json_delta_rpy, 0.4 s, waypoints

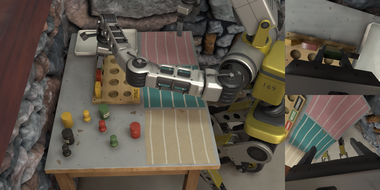R 345 -60 197, 0 0 -100, 0 -100 0, 110. L 610 219 80, 21 15 -97, 57 -82 0, 43. Base. Camera -120 994 1004, 37 -57 -74, -84 -54 0

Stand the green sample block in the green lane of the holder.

{"right": {"position": {"x": -0.1, "y": 0.0, "z": -0.1}}, "left": {"position": {"x": 0.0, "y": 0.1, "z": -9.9}, "rotation": {"roll": -0.1, "pitch": 0.0, "yaw": 0.0}, "grip": 0.28}, "base": {"forward": 0.3, "left": 0.0, "turn_left": 0.0}}
